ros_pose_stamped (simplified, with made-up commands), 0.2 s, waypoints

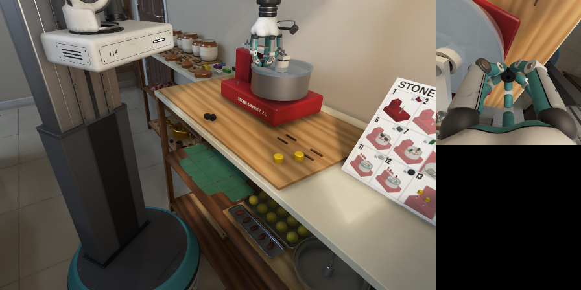R 420 391 1083, 0 0 -100, -88 -48 0, 22, tips 0 -19 146, 17 -6 146, 11 15 146, -11 15 146, -18 -6 146. Base. Camera 755 -560 1347, -41 75 -53, 88 48 0
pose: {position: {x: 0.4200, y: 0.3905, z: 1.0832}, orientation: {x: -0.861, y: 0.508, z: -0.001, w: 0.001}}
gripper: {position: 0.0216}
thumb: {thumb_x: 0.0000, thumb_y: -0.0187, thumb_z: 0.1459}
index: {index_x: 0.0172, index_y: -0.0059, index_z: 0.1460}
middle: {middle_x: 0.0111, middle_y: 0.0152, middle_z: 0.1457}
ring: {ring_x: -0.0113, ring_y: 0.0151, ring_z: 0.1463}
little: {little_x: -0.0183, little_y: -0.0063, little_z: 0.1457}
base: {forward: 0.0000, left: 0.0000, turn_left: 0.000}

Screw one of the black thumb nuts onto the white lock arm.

pose: {position: {x: 0.4321, y: 0.4697, z: 1.1310}, orientation: {x: -0.893, y: 0.451, z: 0.003, w: 0.000}}
gripper: {position: 0.0070}
thumb: {thumb_x: 0.0000, thumb_y: -0.0027, thumb_z: 0.1369}
index: {index_x: -0.0036, index_y: 0.0007, index_z: 0.1330}
middle: {middle_x: -0.0018, middle_y: -0.0009, middle_z: 0.1337}
ring: {ring_x: 0.0027, ring_y: -0.0029, ring_z: 0.1333}
little: {little_x: 0.0027, little_y: -0.0022, little_z: 0.1337}
